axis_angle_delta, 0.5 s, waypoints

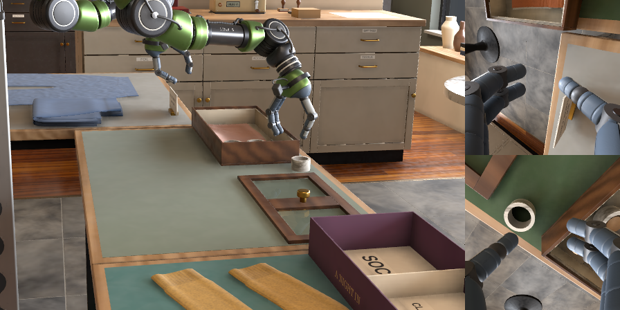R 608 -164 93, -1 0 -100, -66 75 1, 53, tips 0 -35 145, 12 34 147, -12 34 147. L 459 358 153, 56 -6 -83, -82 9 -56, 35, tips 0 27 146, 12 -26 146, -12 -26 146. Base. Camera -121 -1893 545, 31 91 -27, 95 -31 2

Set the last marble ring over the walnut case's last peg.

right position: 2.0 -3.0 -0.7; rotation: -0.05 -0.08 1.00 4.0; gripper: 5.3; thumb: 0.0 0.0 0.0; index: 0.0 0.0 0.0; middle: 0.0 0.0 0.0
left position: 0.0 0.0 0.0; gripper: 3.5; thumb: 0.0 -0.1 0.0; index: 0.0 0.0 0.0; middle: 0.0 0.0 0.0
base: 0.0 0.0 0.0
